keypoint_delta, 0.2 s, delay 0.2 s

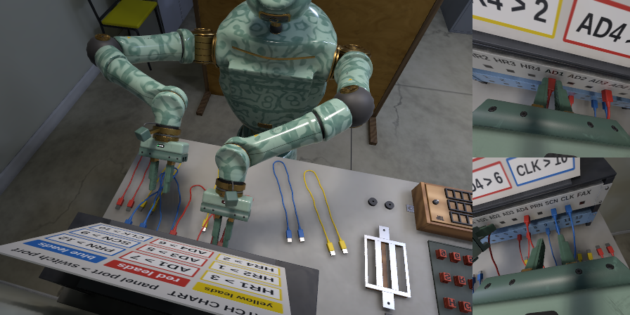R -206 615 338, -17 65 -74, -97 1 23, 27. L -49 647 202, -18 64 -74, -97 0 24, 14. Base. Camera 805, -1 82 57, 100 2 0

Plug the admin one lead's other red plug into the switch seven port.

R500500500 L500500500487500504512499497 B500500500
